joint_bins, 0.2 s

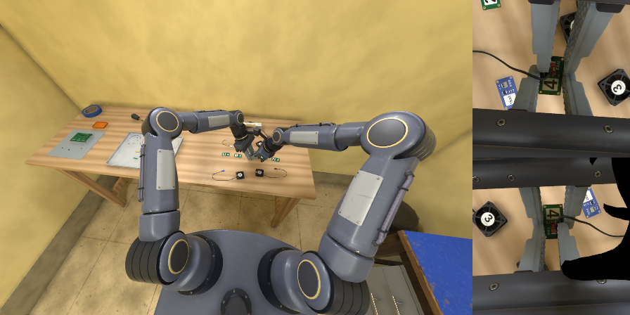R joints -1 46 16 97 -19 27 -45, 532 -21 84, 21 42 -88, 93 -37 4, 13. L joints 3 63 28 70 -21 61 -88, 544 -2 64, -18 -41 -89, -92 40 0, 24. Torso joints 503. Camera 47 10 709, 59 8 -80, 13 -99 0

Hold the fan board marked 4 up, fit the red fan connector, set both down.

131 126 130 130 129 128 126 43 128 128 128 128 128 128 128 0 128
